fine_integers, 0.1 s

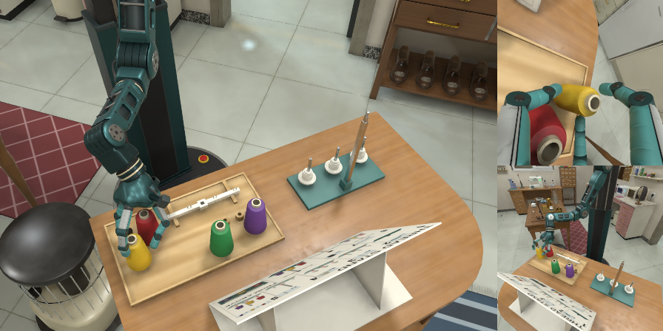R 535 -327 89, 46 -45 -77, -39 -88 27, 67, tips 0 -41 153, 37 21 152, -36 21 153. Camera 1064 -415 950, -50 38 -77, 59 81 1
53468,-32665,8868,26004,-4317,7921,6714,0,-4091,15251,3685,2128,15216,-3650,2107,15266

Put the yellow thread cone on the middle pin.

53635,-32846,7988,26000,-4311,7944,5854,0,-3587,15251,3281,1925,15216,-3186,1828,15265
